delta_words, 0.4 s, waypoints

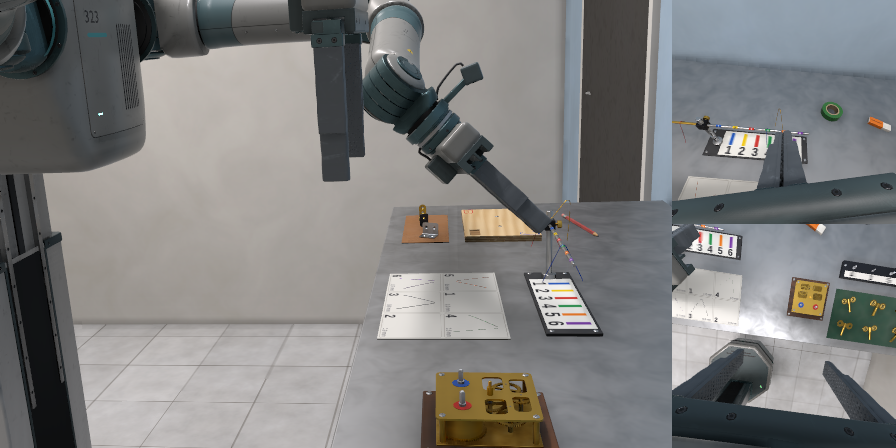R 3 108 717, 0 100 0, -13 0 -99, 128. L 251 240 926, 71 70 -10, 3 -17 -98, 1. Camera 376, -1 24 97, 100 6 0

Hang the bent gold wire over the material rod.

R right 0 tipaway 0 L right 22 down 2 near 2 tipaway 9 cw 9 tipright 6 open 4
